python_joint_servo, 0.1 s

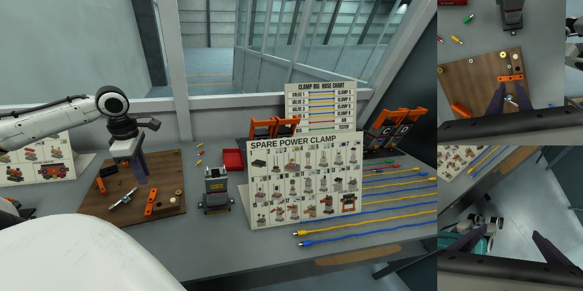R joints 145 76 -101 128 -52 113 -120, 260 -311 327, 0 0 -100, 0 -100 0, 128. L joints 101 104 -93 124 93 -98 -24, 282 462 152, 0 -1 -100, -70 -71 0, 27. Torso joints 376. Base. Head 36 36. Camera 141 51 540, 65 48 -59, 59 -81 0
right.servo_j([2.523, 1.320, -1.762, 2.240, -0.900, 1.975, -2.100])
right.gripper.move(0.128)
left.servo_j([1.755, 1.814, -1.615, 2.160, 1.615, -1.705, -0.423])
left.gripper.move(0.027)
torso.move(0.376)
base.move(0.000, 0.000, 0.000)
head.move(0.629, 0.630)

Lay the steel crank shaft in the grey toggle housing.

right.servo_j([2.521, 1.320, -1.764, 2.242, -0.903, 1.973, -2.100])
left.servo_j([1.723, 1.951, -1.684, 2.120, 1.542, -1.625, -0.932])
torso.move(0.377)
head.move(0.629, 0.631)
